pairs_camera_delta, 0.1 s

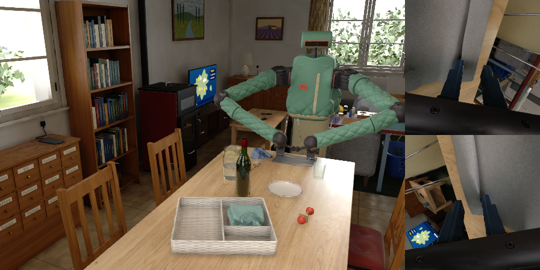R 529 116 2235, 28 43 86, -25 90 -37, 26. L 701 137 2167, 28 43 86, 26 -89 37, 26. Base. Camera 811, 0 -95 -30

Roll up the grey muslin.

R: position x=+1 y=-6 z=+1 rotation rx=-6.7 ry=-0.7 rz=+2.4 | L: position x=+1 y=-5 z=+1 rotation rx=-6.7 ry=-0.7 rz=+2.4 | base forward=+0 left=+0 turn_left=+0.0
